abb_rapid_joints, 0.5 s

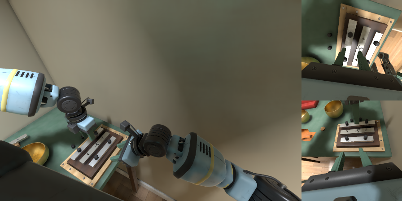R joints 66 0 -76 97 60 -57 -9, 322 228 961, -6 74 -67, 100 7 0, 44. L joints -30 116 17 121 92 -56 36, 354 394 947, 0 0 -100, -13 -99 0, 36. Torso joints 493. Base. Camera 126 27 1427, 73 24 -64, 32 -95 0
T_ROB_R: MoveAbsJ [65.8,0.4,-76.0,97.0,59.7,-57.4,-8.6], vmax, fine, tool0;
T_ROB_R: g_MoveTo 43.7;
T_ROB_L: MoveAbsJ [-29.8,115.7,16.8,120.9,92.4,-55.9,35.8], vmax, fine, tool0;
T_ROB_L: g_MoveTo 36.0;
Set_torso [493.3];
Set_base [0.0,0.0,0.0];

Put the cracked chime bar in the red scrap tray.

T_ROB_R: MoveAbsJ [65.8,0.5,-76.0,97.1,59.7,-57.4,-8.6], vmax, fine, tool0;
T_ROB_L: MoveAbsJ [-38.7,120.8,19.1,122.9,87.1,-49.3,45.2], vmax, fine, tool0;
Set_base [0.1,0.0,0.0];
